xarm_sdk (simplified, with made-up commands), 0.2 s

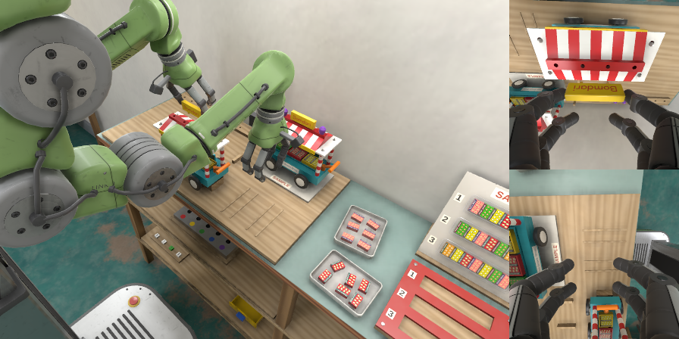R 462 -221 169, 0 1 -100, -100 -3 0, 51, tips 19 -33 146, 18 33 147, -18 34 147, -18 -33 147. L 459 18 248, 36 1 -93, -3 100 0, 71, tips 18 44 147, 18 -43 147, -18 -29 146, -18 29 146. Base. Camera -24 -585 732, 56 46 -69, 66 -75 4
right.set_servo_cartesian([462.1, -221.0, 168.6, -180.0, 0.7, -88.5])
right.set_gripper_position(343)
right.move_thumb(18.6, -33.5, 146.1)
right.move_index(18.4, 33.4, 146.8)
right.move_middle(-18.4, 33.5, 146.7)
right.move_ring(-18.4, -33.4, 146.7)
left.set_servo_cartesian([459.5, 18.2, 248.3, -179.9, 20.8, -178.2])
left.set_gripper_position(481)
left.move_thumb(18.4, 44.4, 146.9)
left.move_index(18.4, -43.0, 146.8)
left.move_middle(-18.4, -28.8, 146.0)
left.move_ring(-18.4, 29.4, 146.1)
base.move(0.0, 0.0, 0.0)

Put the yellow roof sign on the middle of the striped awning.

right.set_servo_cartesian([462.4, -220.9, 168.2, -179.9, 0.7, -88.5])
right.set_gripper_position(340)
right.move_thumb(18.6, -33.3, 146.1)
right.move_index(18.4, 33.1, 146.8)
right.move_middle(-18.4, 33.2, 146.7)
right.move_ring(-18.4, -33.1, 146.7)
left.set_servo_cartesian([444.3, 16.2, 236.7, -180.0, 20.1, -178.3])
left.set_gripper_position(377)
left.move_thumb(18.4, 34.4, 145.9)
left.move_index(18.4, -28.0, 144.8)
left.move_middle(-18.4, -26.8, 145.0)
left.move_ring(-18.4, 27.4, 145.1)
